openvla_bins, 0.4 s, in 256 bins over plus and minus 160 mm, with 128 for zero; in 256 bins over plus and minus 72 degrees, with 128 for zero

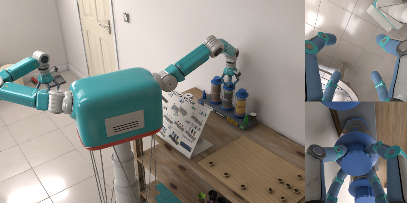R 491 -114 2146, 5 85 53, -93 -15 33, 41, tips 0 -27 122, 27 0 122, 0 27 122, -27 0 122. L -584 -50 1897, 4 85 52, 95 -19 23, 80, tips 0 46 123, 47 0 123, 0 -47 123, -46 0 123. Base. Camera 1259, -5 -85 -52

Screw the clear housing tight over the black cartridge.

128 128 127 131 195 170 52 128 128 128 128 128 128 128 128 128 128 128 128 128 128 128 128 128 128 161 128 128 128 128 128 128 128 128 128 128 128 128 128 128 128
